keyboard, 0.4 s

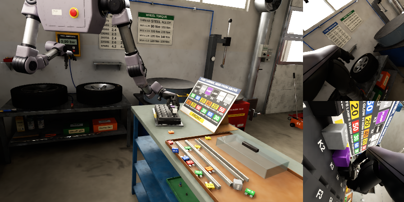R 177 427 1224, 9 59 -80, 98 -19 -3, 12, tips 14 28 124, 22 65 125, 5 45 62, -12 43 56, -28 41 50. L -623 198 1533, 0 88 48, -24 46 -85, 96, tips 15 12 123, 26 -105 124, 5 -106 125, -16 -106 122, -40 -102 103. Base. Camera 508, 2 29 96, 100 -5 0

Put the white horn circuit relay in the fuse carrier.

R> thumb -4 -20 6 index 1 20 7 middle 0 0 -1
